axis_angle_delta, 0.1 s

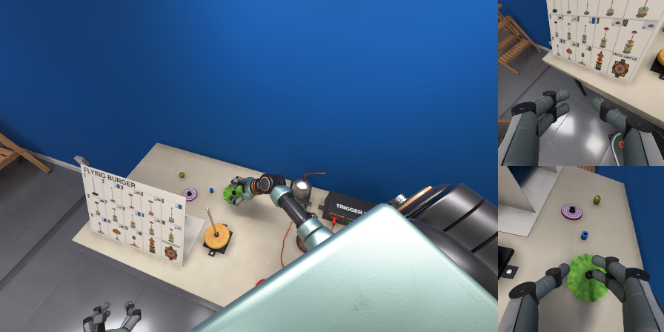R 545 -205 939, 57 40 -72, 74 -62 25, 32, tips 0 -25 146, 12 24 147, -12 24 146. L 320 240 1046, 73 0 -69, -26 -93 -27, 32, tips 0 25 146, 12 -24 147, -12 -24 147. Base. Head -30 52. Camera 116 -37 1700, 53 -31 -79, -50 -87 0

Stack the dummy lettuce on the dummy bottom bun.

right position: 2.2 -1.4 -1.4; rotation: -0.02 -0.03 -1.00 6.9; gripper: 3.2; thumb: 0.0 -0.1 0.0; index: 0.0 0.0 0.0; middle: 0.0 0.0 0.0
left position: 0.0 0.0 0.0; gripper: 3.2; thumb: 0.0 0.0 0.0; index: 0.0 0.0 0.0; middle: 0.0 0.0 0.0
